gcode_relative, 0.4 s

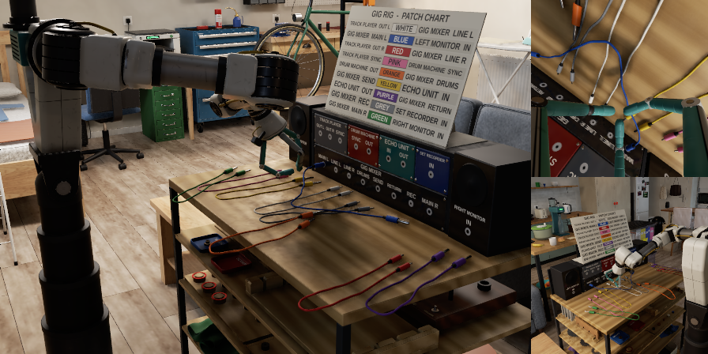R 622 -75 50, 47 -16 -87, 1 98 -18, 16, tips 0 -15 168, 12 7 168, -13 7 168. Base. Camera -212 -1421 569, 45 84 -31, 88 -48 -2

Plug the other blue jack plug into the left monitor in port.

G91 G1 X0.1 Y-95.3 Z-1.0 A0.1 B-4.3 C-14.6 S16.0
